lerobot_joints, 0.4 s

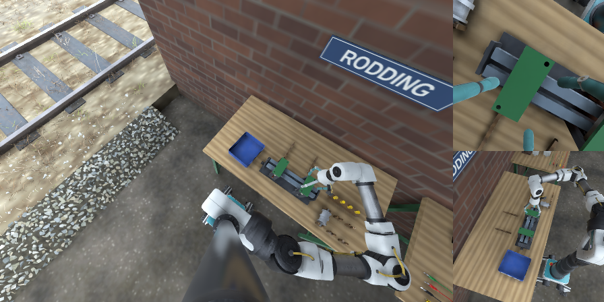R joints 73 65 -72 107 -97 94 131, 453 -284 187, 0 0 -100, 0 100 0, 93, tips 0 -53 200, 46 26 199, -46 27 200. Torso joints 470. Base. Camera 22 24 1119, 29 23 -93, 61 -79 -1
{"j1.pos": 72.5, "j2.pos": 64.9, "j3.pos": -72.4, "j4.pos": 107.3, "j5.pos": -96.7, "j6.pos": 93.9, "j7.pos": 131.1, "grip.pos": 53, "thumb_x.pos": 0.0, "thumb_y.pos": -53.4, "thumb_z.pos": 199.5, "index_x.pos": 45.9, "index_y.pos": 26.3, "index_z.pos": 199.3, "middle_x.pos": -45.9, "middle_y.pos": 26.5, "middle_z.pos": 199.5, "t1.pos": 469.7, "forward.pos": 0.0, "left.pos": 0.0, "turn_left.pos": 0.0}

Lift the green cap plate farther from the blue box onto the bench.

{"j1.pos": 69.2, "j2.pos": 64.7, "j3.pos": -75.2, "j4.pos": 106.3, "j5.pos": -99.8, "j6.pos": 88.5, "j7.pos": 130.7, "grip.pos": 54, "thumb_x.pos": 0.0, "thumb_y.pos": -53.3, "thumb_z.pos": 199.5, "index_x.pos": 46.2, "index_y.pos": 26.4, "index_z.pos": 199.4, "middle_x.pos": -46.1, "middle_y.pos": 26.8, "middle_z.pos": 199.6, "t1.pos": 470.5, "forward.pos": -0.2, "left.pos": -0.2, "turn_left.pos": 0.0}
